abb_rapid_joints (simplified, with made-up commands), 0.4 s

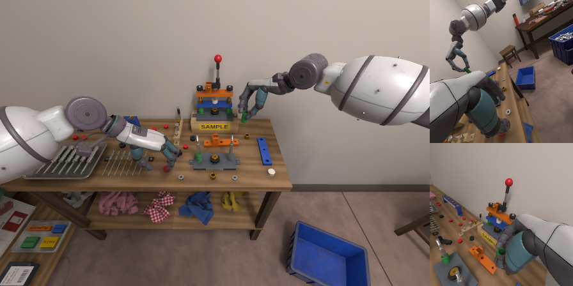R joints 106 52 -84 99 -96 44 -150, 790 -124 199, -11 35 -93, 92 39 4, 15, tips 22 38 153, 34 73 154, 9 75 155. L joints 81 65 -62 118 97 -58 -36, 583 184 137, 1 -6 -100, -18 98 -6, 47, tips 21 -24 153, 34 -92 154, 9 -92 154. Torso joints 444. Base. Head 0 46. Camera 214 -1 620, 69 0 -72, 0 -100 0
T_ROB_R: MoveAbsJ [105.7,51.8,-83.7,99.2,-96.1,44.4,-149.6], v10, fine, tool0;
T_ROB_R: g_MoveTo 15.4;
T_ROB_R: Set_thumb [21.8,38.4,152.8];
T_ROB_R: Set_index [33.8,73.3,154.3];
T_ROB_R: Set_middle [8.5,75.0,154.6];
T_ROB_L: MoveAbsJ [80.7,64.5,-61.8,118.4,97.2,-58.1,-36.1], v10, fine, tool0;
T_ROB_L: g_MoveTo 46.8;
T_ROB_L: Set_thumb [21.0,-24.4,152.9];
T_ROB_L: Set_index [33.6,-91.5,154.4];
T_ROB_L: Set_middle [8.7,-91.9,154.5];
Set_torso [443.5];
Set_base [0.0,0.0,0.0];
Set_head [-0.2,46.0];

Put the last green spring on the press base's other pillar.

T_ROB_R: MoveAbsJ [108.7,53.2,-84.7,111.1,-98.1,47.9,-144.2], v300, fine, tool0;
T_ROB_R: g_MoveTo 0.4;
T_ROB_R: Set_thumb [22.7,51.0,149.1];
T_ROB_R: Set_index [32.7,68.3,152.5];
T_ROB_R: Set_middle [8.2,68.2,151.8];
T_ROB_L: MoveAbsJ [80.9,64.5,-61.8,118.5,97.2,-58.2,-36.0], v10, fine, tool0;
T_ROB_L: g_MoveTo 47.1;
T_ROB_L: Set_thumb [21.0,-24.6,153.0];
Set_torso [442.5];
